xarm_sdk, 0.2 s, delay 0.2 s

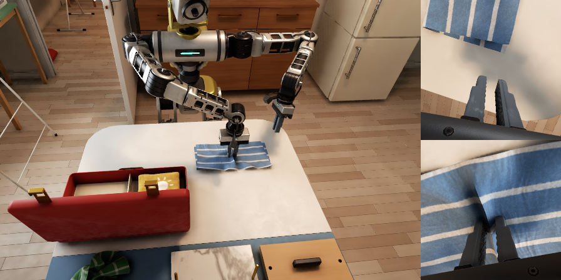R 388 151 14, 1 1 -100, 0 -100 -1, 14. L 314 347 76, 21 -14 -97, -98 -2 -21, 14. Base. Camera 1170 -54 841, -72 10 -68, 11 99 3
right.set_servo_cartesian([388.2, 150.7, 13.5, -179.5, -0.3, -0.1])
right.set_gripper_position(106)
left.set_servo_cartesian([313.9, 347.5, 76.2, -167.7, -8.1, -90.5])
left.set_gripper_position(106)
base.move(0.0, 0.0, 0.0)

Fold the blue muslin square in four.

right.set_servo_cartesian([388.3, 149.6, 10.4, -180.0, 0.2, -0.1])
right.set_gripper_position(206)
left.set_servo_cartesian([314.1, 347.3, 75.7, -167.8, -8.1, -90.5])
base.move(-0.1, 0.0, 0.0)
